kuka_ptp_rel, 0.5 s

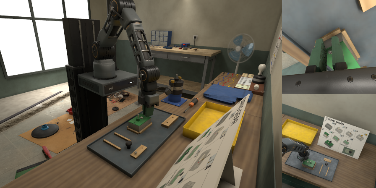R joints 10 41 107 0 32 -84, 496 -75 60, 1 0 -100, 96 -28 1, 13. Torso joints 535. Base. Camera 932 -618 432, -62 69 -37, 74 67 2

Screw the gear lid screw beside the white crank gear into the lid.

PTP_REL {A1 0.13, A2 -0.81, A3 1.82, A4 -0.24, A5 -1.06, A6 -32.06}
GRIP(0.2)
